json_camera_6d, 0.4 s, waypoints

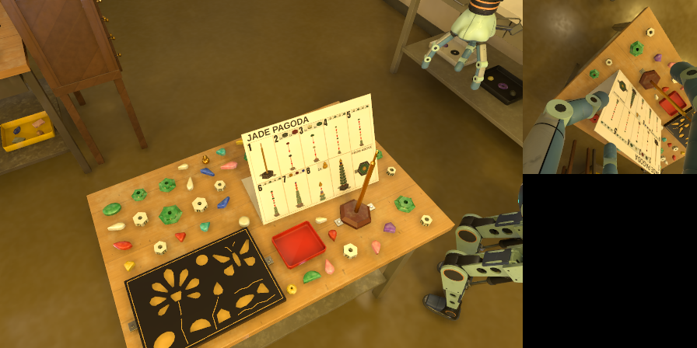R 503 -273 969, 0 68 73, -72 51 -48, 93, tips 0 -10 147, 66 39 147, -66 39 147. Base. Camera 1029, -2 -61 -79
{"arm": {"position": [0.503, -0.273, 0.969], "rotation": [0.697, 0.522, -0.493, -0.717, 0.509, -0.475], "gripper": 0.093, "thumb": [0.000, -0.010, 0.147], "index": [0.066, 0.039, 0.147], "middle": [-0.066, 0.039, 0.147]}, "base": [0.000, 0.000, 0.000]}

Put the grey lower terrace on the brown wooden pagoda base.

{"arm": {"position": [0.481, -0.279, 1.119], "rotation": [0.384, 0.616, -0.687, -0.912, 0.139, -0.386], "gripper": 0.093, "thumb": [0.000, -0.010, 0.147], "index": [0.067, 0.039, 0.147], "middle": [-0.067, 0.039, 0.147]}, "base": [0.000, 0.000, 0.000]}
